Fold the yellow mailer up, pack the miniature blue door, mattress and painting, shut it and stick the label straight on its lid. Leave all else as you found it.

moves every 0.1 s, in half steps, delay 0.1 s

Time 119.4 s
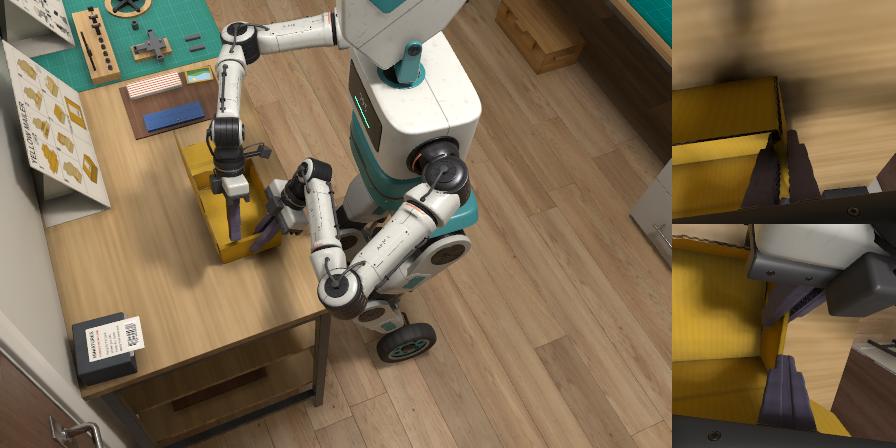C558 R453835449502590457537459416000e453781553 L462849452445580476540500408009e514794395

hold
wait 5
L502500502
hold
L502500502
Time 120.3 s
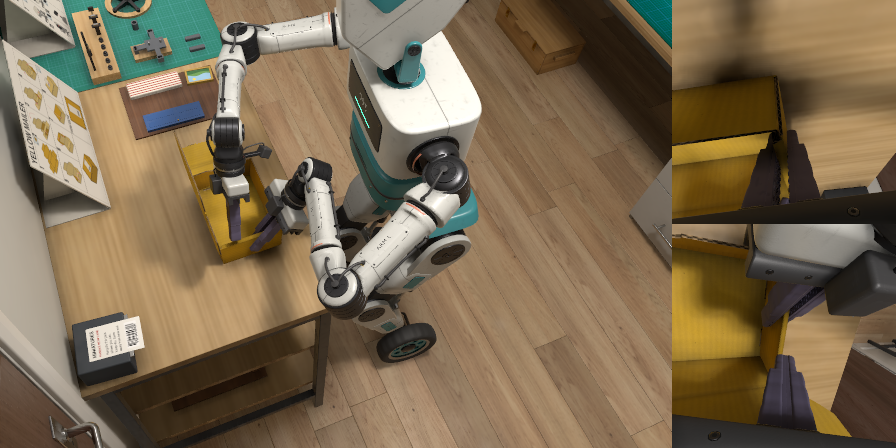C558 R453835449502590457537459416000e453781553 L462849453445580476540500409008e514794395

hold
hold
R500514500
R500526500
R498528502
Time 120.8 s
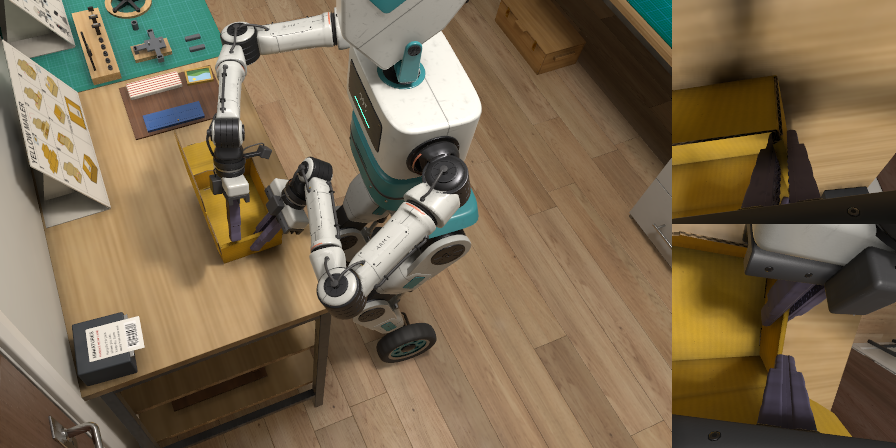C558 R453835449502590457537459416000e453782553 L462849453445580476540500409008e513794395

R495526505
R496536512
R495544515
R497546516
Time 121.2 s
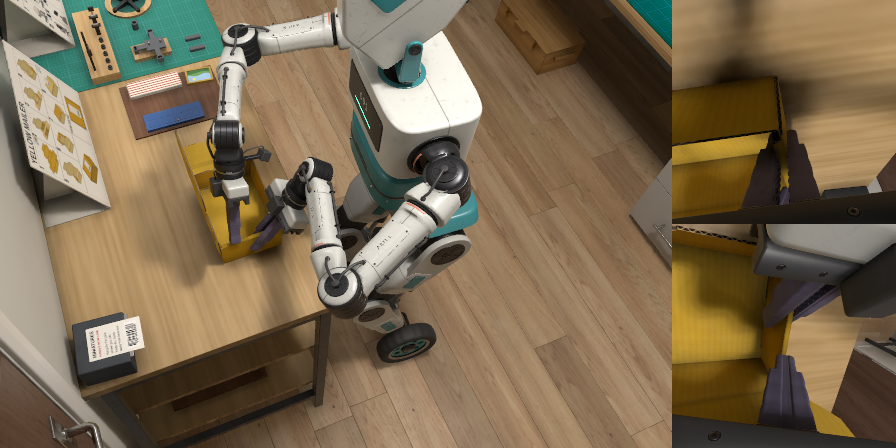C558 R453838449502589454537457418000e453784554 L462849453445580476540500408008e513794395

hold
hold
R495548515 L501504496
R495550515 L503508492500500500510
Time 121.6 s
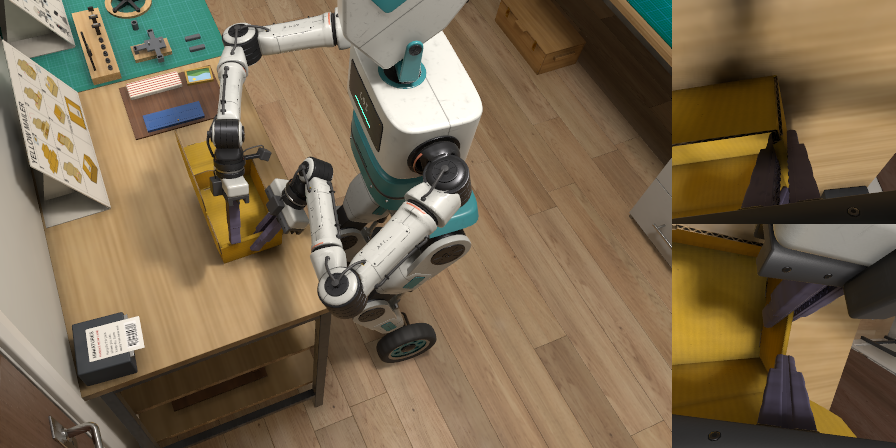C558 R453838449502588453537455419000e453785556 L462849453445580476540500408008e513794395

L504512490500500500507
R495550517 L506516489
hold
R495550517 L504516488
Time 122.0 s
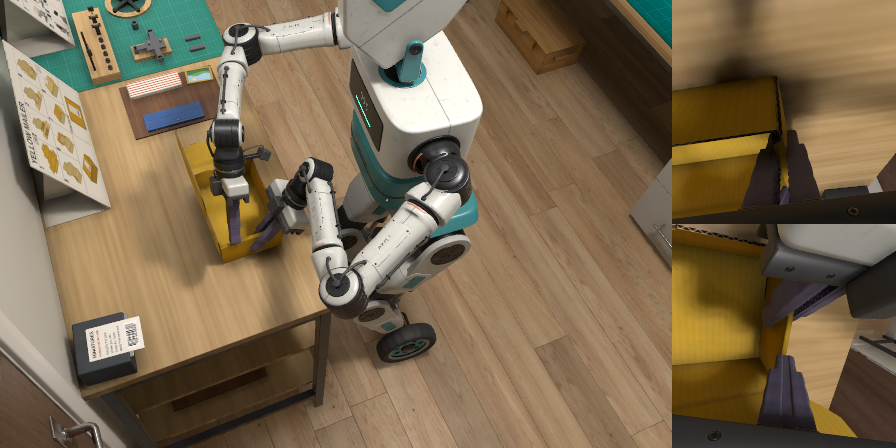C558 R453838449503588452537455419000e453785556 L462849453445580476540500408009e514794395

hold
hold
hold
hold
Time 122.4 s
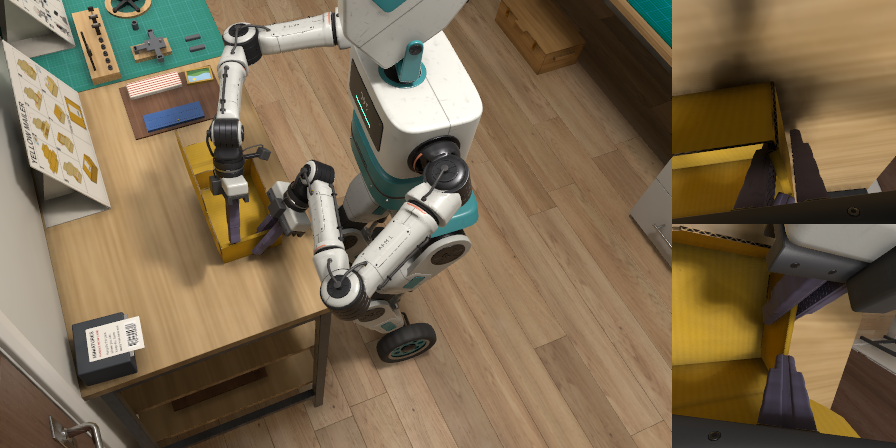C558 R453838449503588452537455419000e453785556 L463851452445580476540500408017e515795394

hold
hold
R498544512 L497502495
R498538510 L496502499
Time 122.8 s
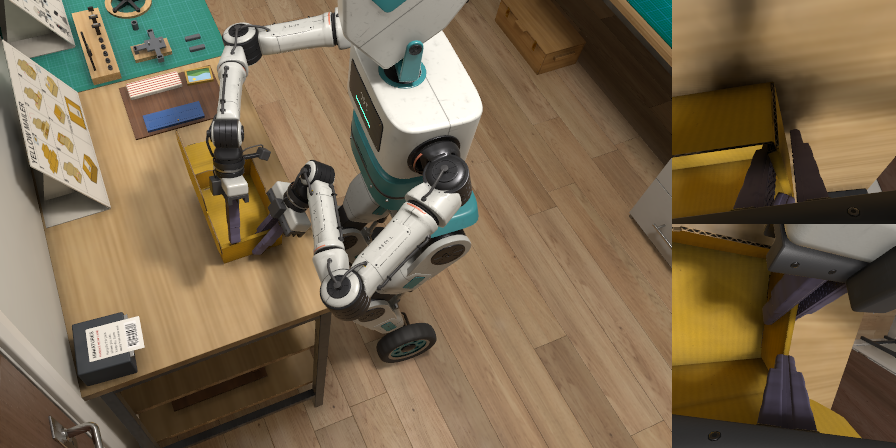C558 R453838450503588453537455419000e453785556 L463851452445580476540500408017e515795395

R498532510
R499528508
R501524506
R501520506
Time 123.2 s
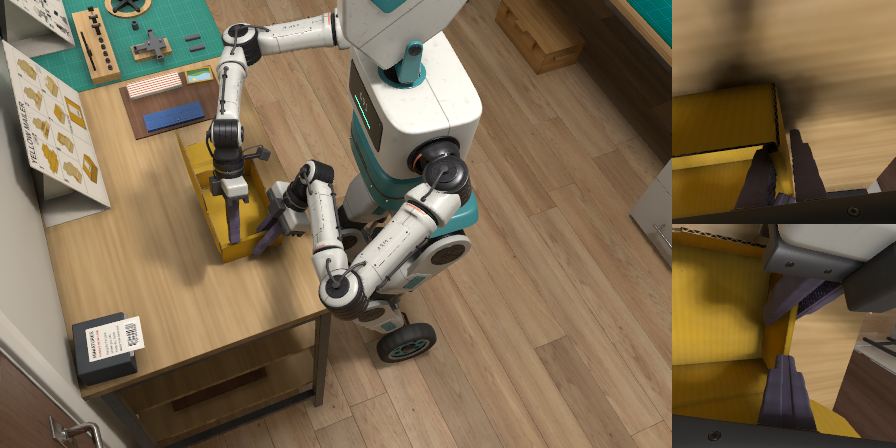C558 R453838450502589454537456418000e453785555 L463851452445580476540500408016e514795395

R501516506
R501512504
hold
hold
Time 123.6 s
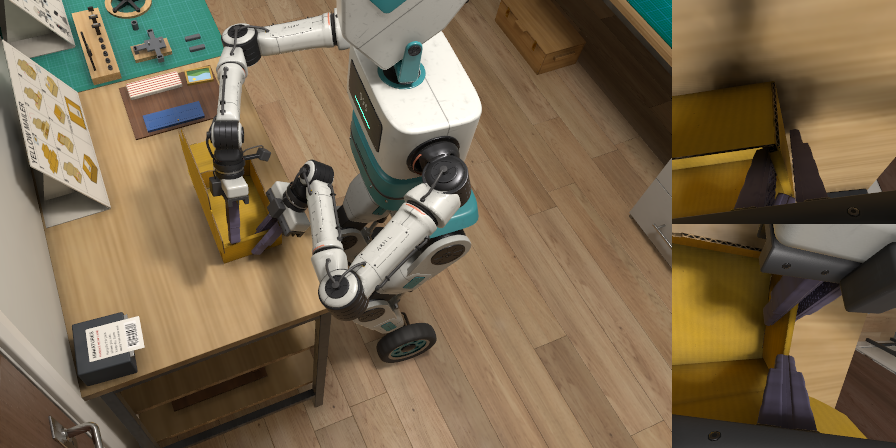C558 R453838450502589455537458417000e453784555 L463851452445580476540500408016e514795395

L498500500
R501506504e499490496 L498502500500500500484
R506496503 L496506501
R501478516504500501510 L496508501
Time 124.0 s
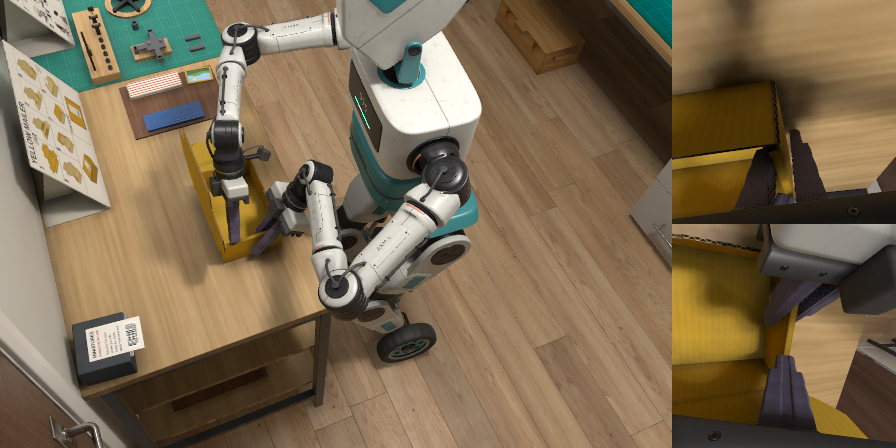C558 R453838450502590457537459417000e453783554 L462851452445580475540500408015e514795395

R486452550501500504500
R474454587502502511520
R468476608503502517500
R467494616505504521510e509486607
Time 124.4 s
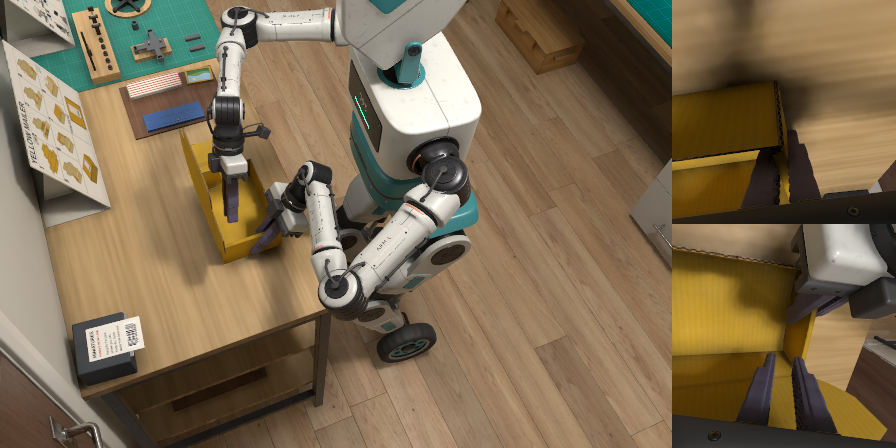C558 R450830461498590458538461416020e452779564 L462852452445580476540500408009e514796395

R464500620507504521500e517488606
R464502620507504521510e526486603 L502502498
R466502620507506521500 L503502492e503494494
R466502620507506521510 L506502489
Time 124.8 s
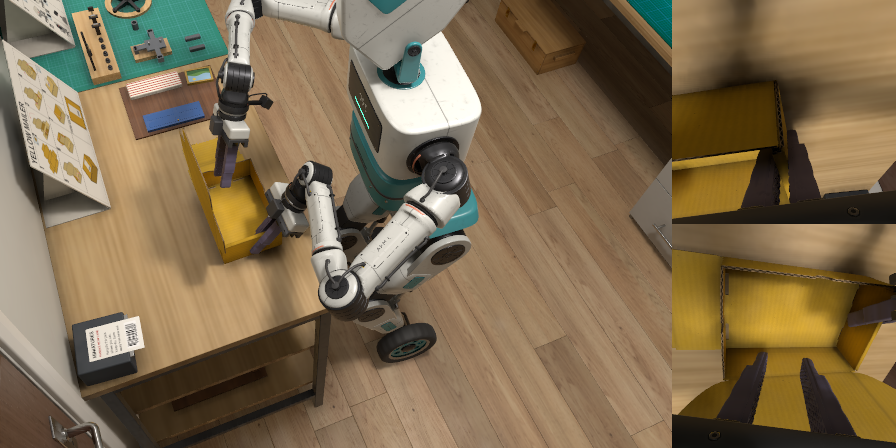C558 R442830490479590461541472413040e455776588 L462852452445580476540500408009e514796395

R465508618507504521500 L506502487
R464524612509504522510 L506504489
R460550599509506522500 L503508494
R458574584507506521510 L500512498
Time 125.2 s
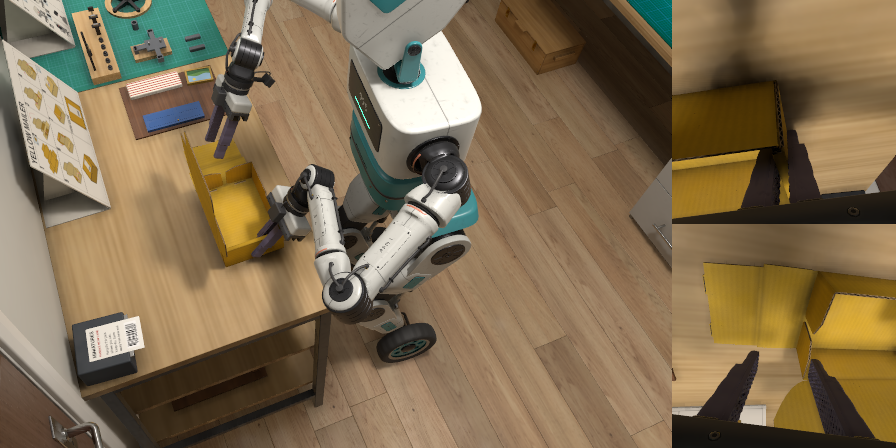C558 R434833515463587466541483411060e467776610 L463852450445580476540500408009e516794393

R460590573507506521500 L500516498
R469576552507504517500 L500518498
R484538524505502509500
R495510505
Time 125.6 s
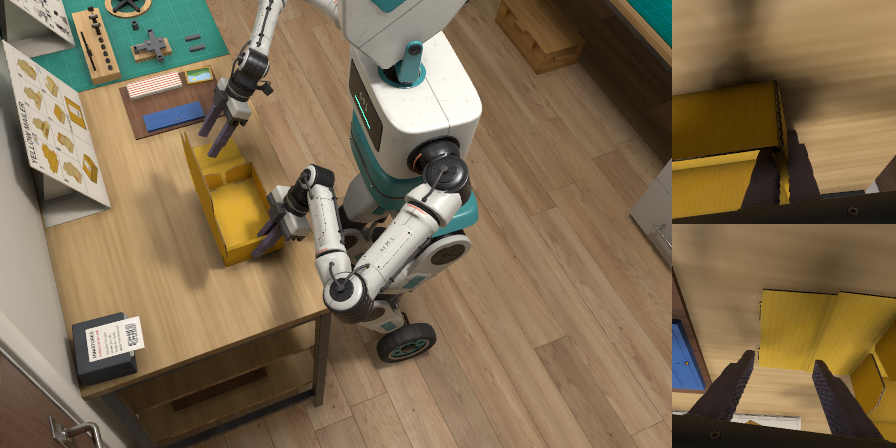C558 R427849529450582472540493409070e477782620 L463852450445580476540500408009e516795393

hold
R498500498500500500500
R498508498
R500522498
R500530498
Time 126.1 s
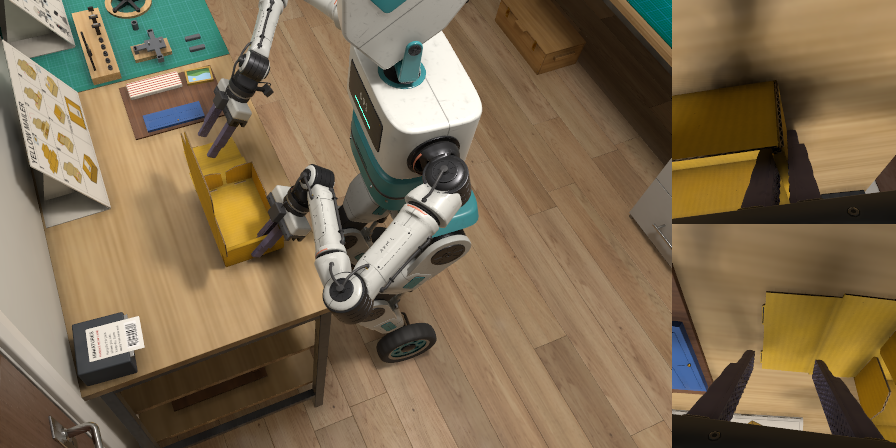C558 R426850529450582472540493409070e477783620 L463852450445580476540500408009e516795393

R500528498
R501518494
R504508488
R505506485
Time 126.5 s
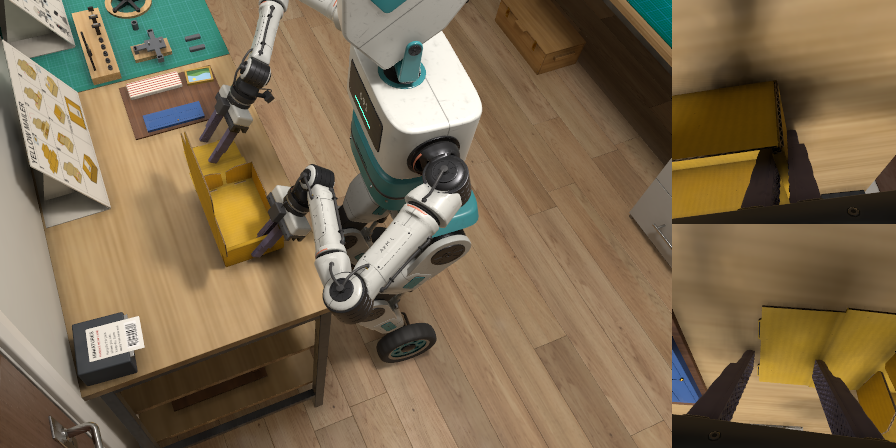C558 R427855529449582472540494408070e477785619 L463852450445580476540500408009e516795393

R507506483e489498490
R506504485
hold
R504500488
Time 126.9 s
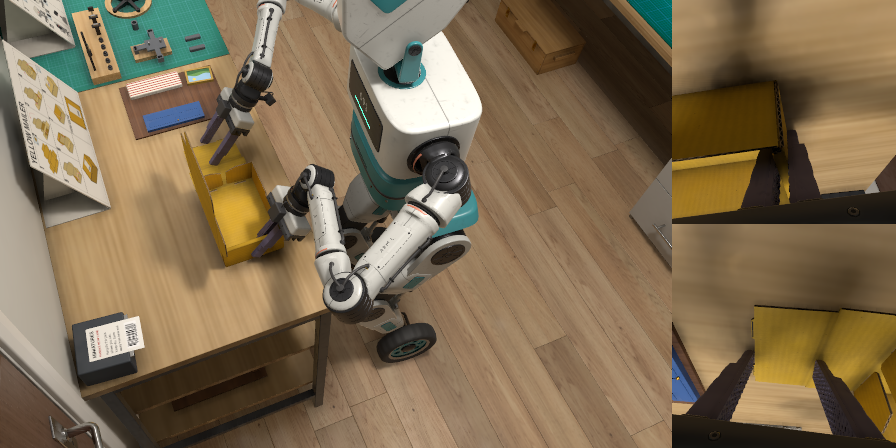C558 R427855527448582474539495408071e475785617 L463852450445580476540500408009e516795393

R504492488
R504484488
R506480487
R506478485
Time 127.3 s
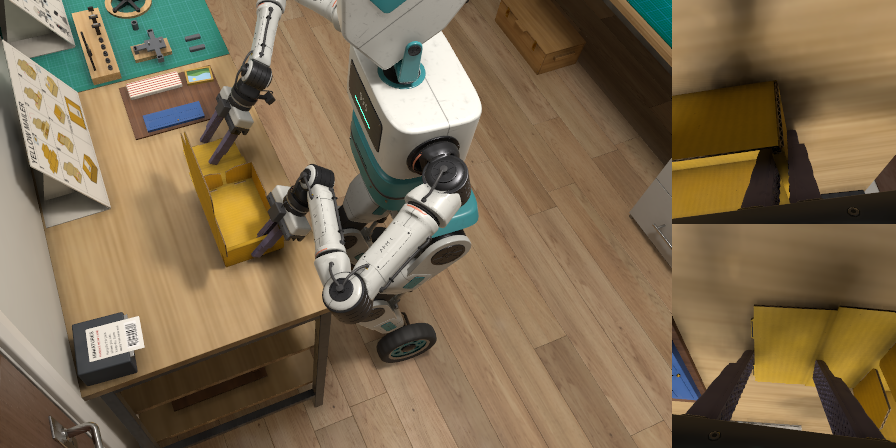C558 R427854527449582474539495408071e475784617 L463852450445580476540500408009e516795393

R509476483
R509476479
R512476476
R512474474
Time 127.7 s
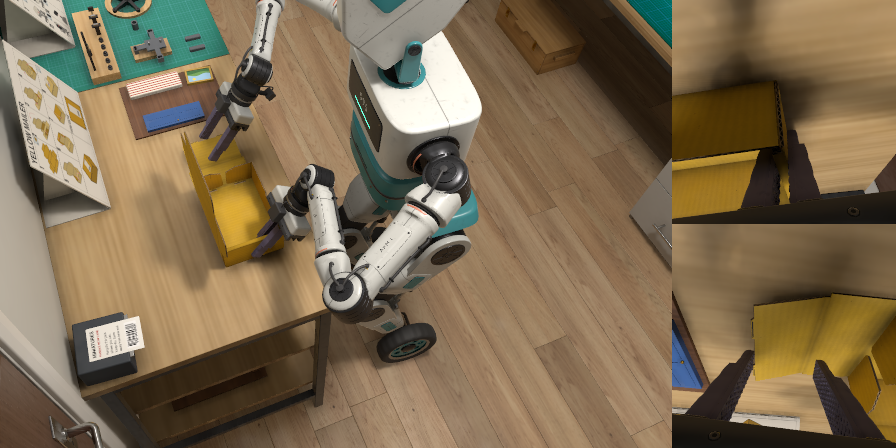C558 R428848526449582474539495408072e474783617 L463852450445580476540500408009e516795393

R513476472
R513482472496498497483
R512486474498498500500
R509494479498498500460
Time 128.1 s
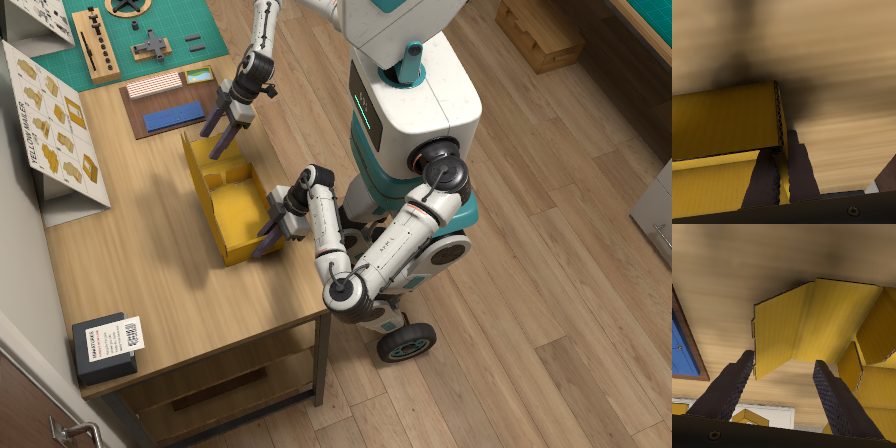C558 R429843523448582474539495408071e471782614 L463852450445580476540500408009e516795393

R506502487498498498460
R504510488498498498460
R504516490498500498476
R501518494498500498486
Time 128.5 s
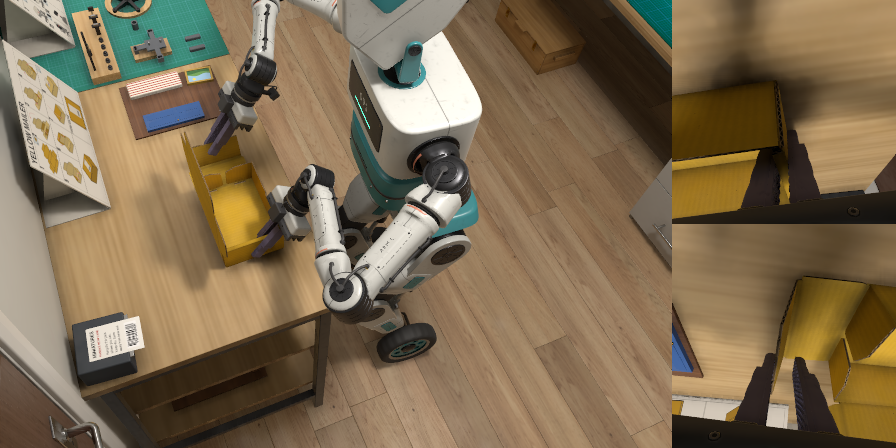C558 R431842520448582474540496408022e470782612 L463852450445580476540500408009e516795393

R501514496
R501510494
hold
R501498492
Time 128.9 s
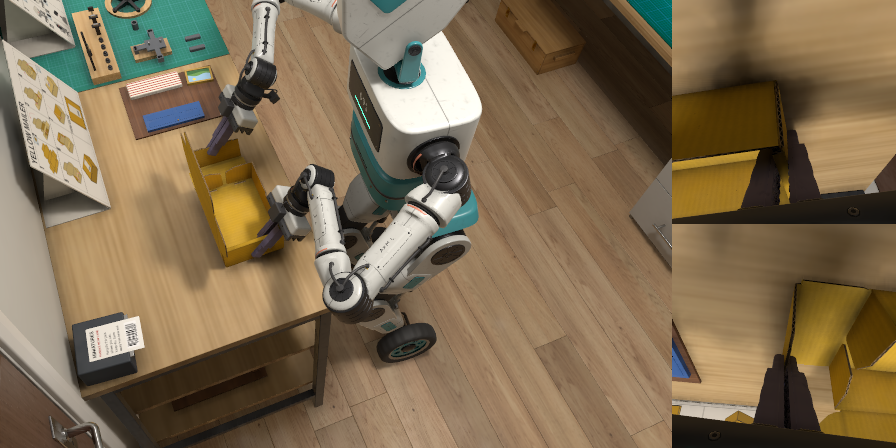C558 R431845520449582474539495408002e470783612 L463852450445580476540500408009e516795393

R504482490
R506466485
R508460477
R513458470e483480481
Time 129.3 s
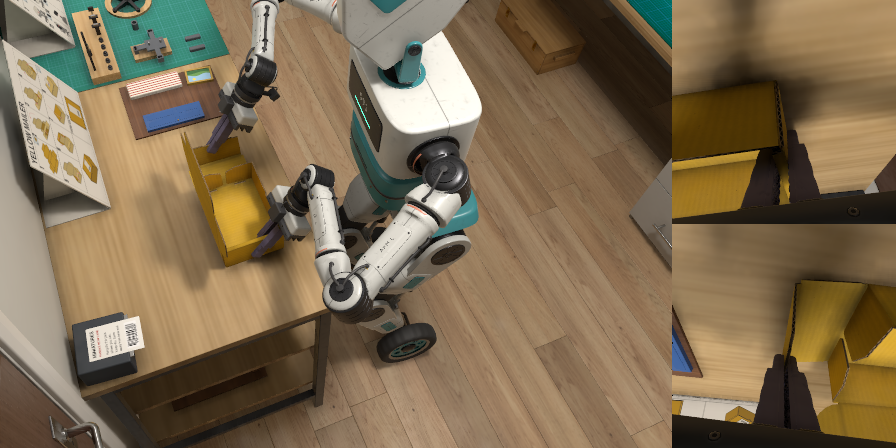C558 R431842520448582474539496408002e469782611 L463852450445580476540500408009e516795393

R517458460
R520466453
R523474445494498497500
R526486439
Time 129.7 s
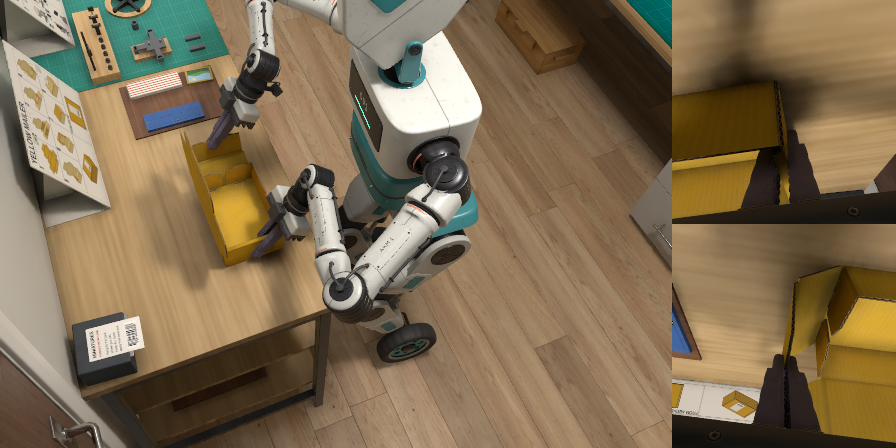C558 R433831514448582476539498408002e463778605 L463852450445580475541500409009e516795393

R526498437
R520510453492498497538
R506518485
R494520509
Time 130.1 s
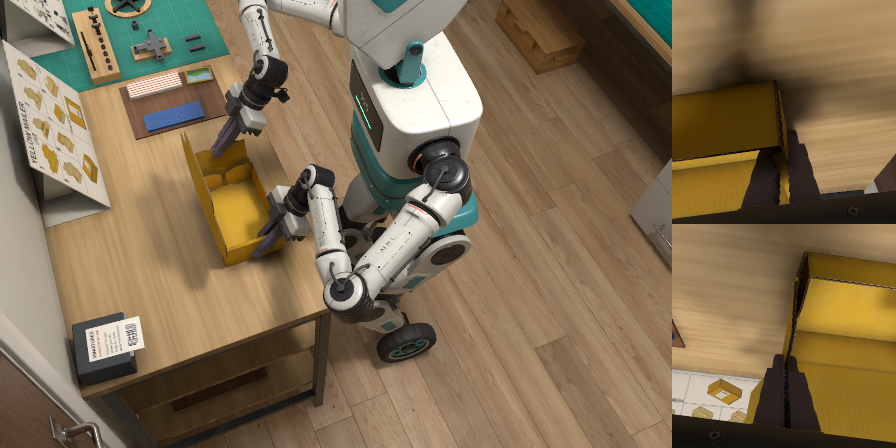C558 R438826503447581475539497408002e458777593 L463852450445580476540500409009e516795393

R491520519
R484488524
R482454538e523472546
R482448538e523466544
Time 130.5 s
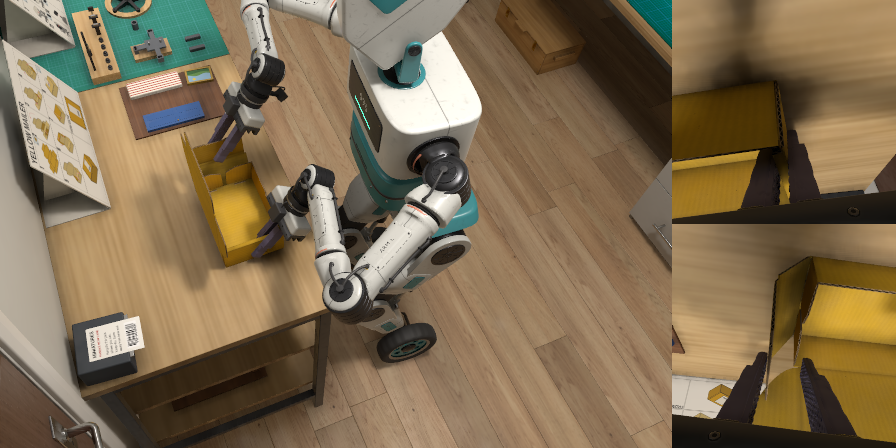C558 R437828506449582474540496408040e460777599 L463852450445580476540500409009e516795393

R491472521e513482522
hold
hold
hold
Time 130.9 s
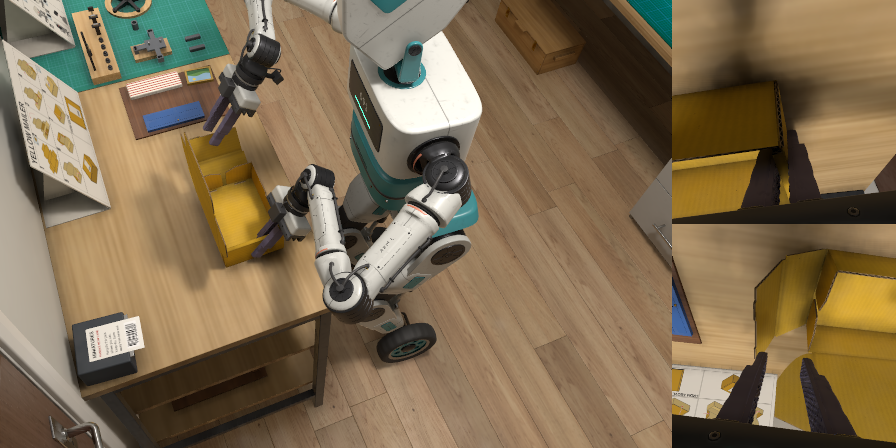C558 R434820512449582473540495408040e463773605 L463852450445580476540500409009e516795393

hold
hold
R496502499
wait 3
R494502515
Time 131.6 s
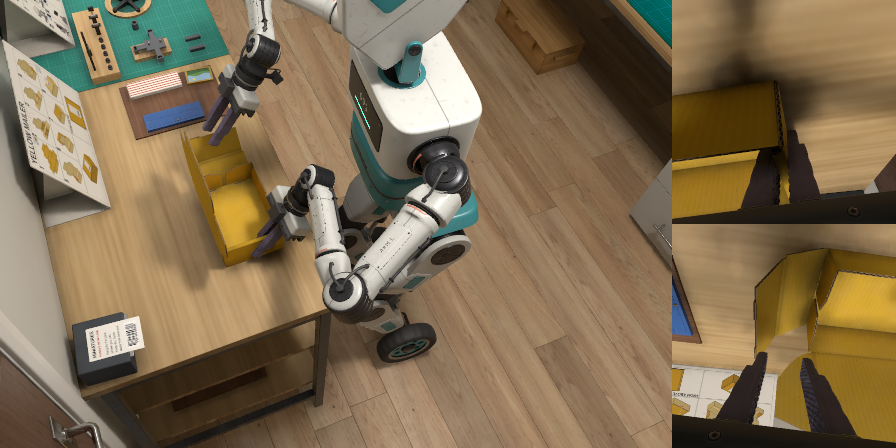C558 R434820512449582473540495408040e463773605 L463852450445580476540500409009e516795393

R490504535498500498500
R489504541486494488500
R489506541476488476506
R489504543469486469500
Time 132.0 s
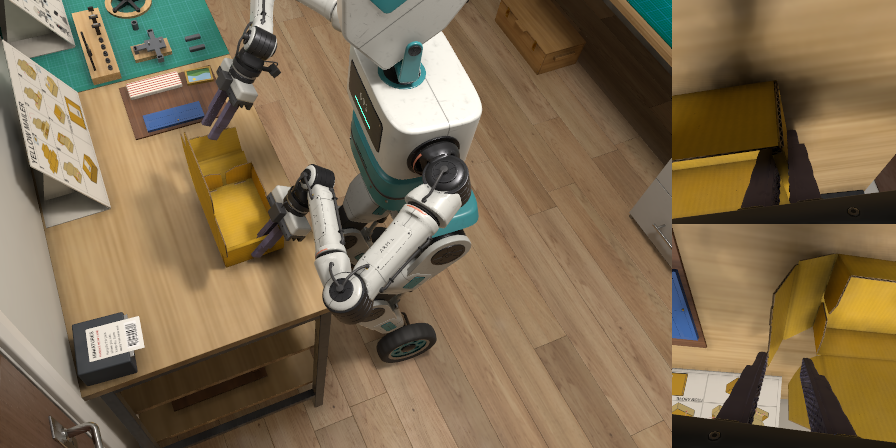C558 R433820517451582471540493409040e470774614 L463852450445580476540500409009e516795393

R489502541465486466511
R488506539463486464500
R488512535466484462509
R492524527466482462500
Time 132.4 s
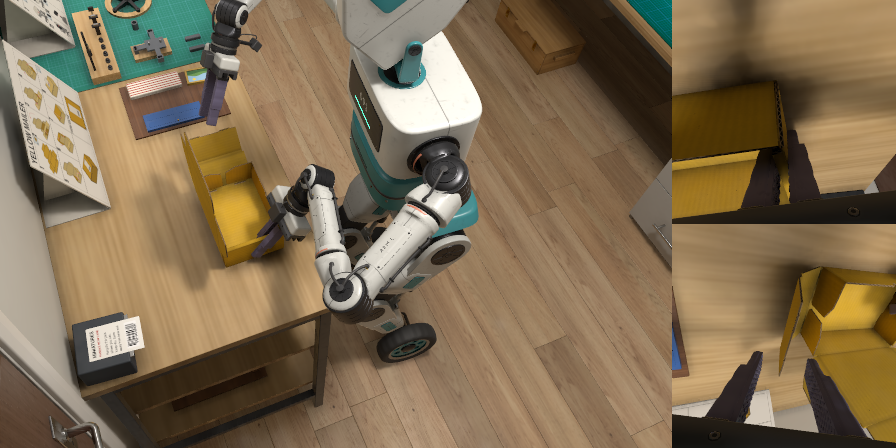C558 R430821528478580444543456421051e486775628 L463852450445580476540500409009e516795393

R497534516468482460500
R499540504470482461500
R501542494470482461500
R503544492472480459500
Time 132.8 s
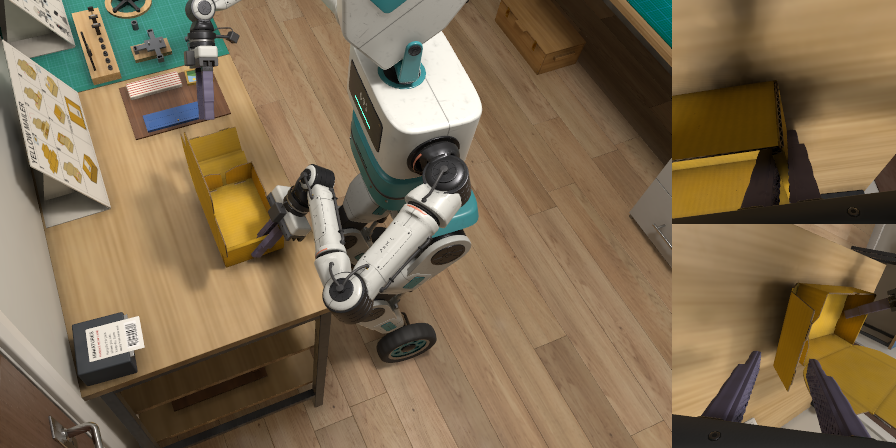C558 R429828532509565425535427441056e484779626 L463852450445580476540500409009e516795393

R503542492476480462500
R502542490484488473500e459536451
R501540492492494487500
R501524496
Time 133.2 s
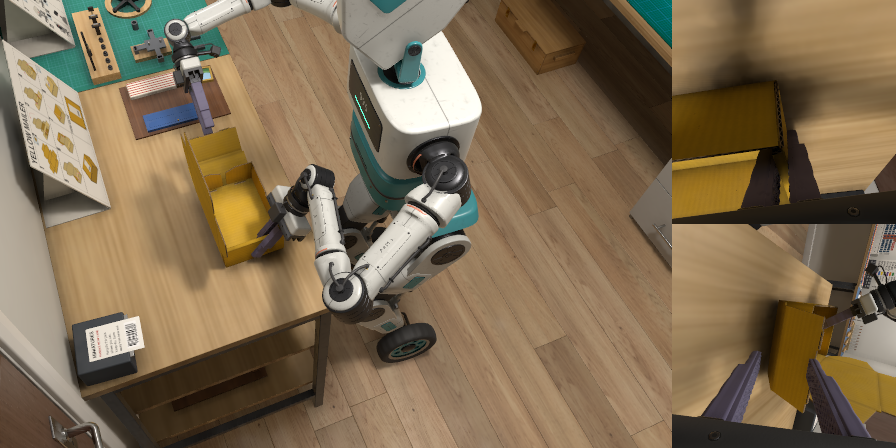C558 R430836531534545417520411459056e473789615 L463852450445580476540500409009e516795393

R498510498500500498500
hold
hold
R511504469502502500500
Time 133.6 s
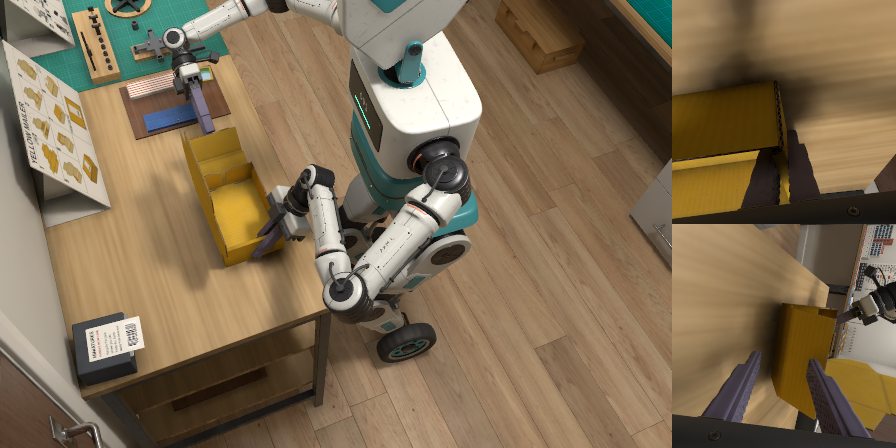C558 R430840530537542417517409462056e472791613 L463852450445580476540500409009e516795393

R526508439
R532508428
R530504430
R527496431e495500493
